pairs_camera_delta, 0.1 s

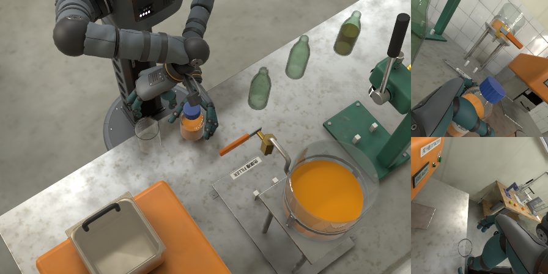R -124 -71 1338, -1 43 90, -98 15 -8, 66, tips 14 6 125, 24 87 125, 6 87 125, -10 40 66, -21 39 60. L -44 -29 1542, -42 89 -19, -90 -39 17, 93, tips 15 9 124, 21 -99 125, 4 -99 125, -12 -99 122, -28 -97 106. Camera 2271, 1 -43 -90

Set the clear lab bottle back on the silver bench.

R: position x=+0 y=+0 z=+0 grip=+1 thumb thumb_x=+0 thumb_y=+0 thumb_z=+0 index index_x=+0 index_y=+0 index_z=+1 middle middle_x=+1 middle_y=+0 middle_z=+0 ring ring_x=+0 ring_y=+0 ring_z=-1 little little_x=+0 little_y=+0 little_z=+0 | L: position x=+3 y=-8 z=+2 rotation rx=+0.0 ry=+0.1 rz=+0.0 grip=-3 thumb thumb_x=+0 thumb_y=-3 thumb_z=+1 index index_x=+0 index_y=+1 index_z=+0 middle middle_x=+0 middle_y=+0 middle_z=+0 ring ring_x=+0 ring_y=+0 ring_z=+0 little little_x=-1 little_y=-3 little_z=-1
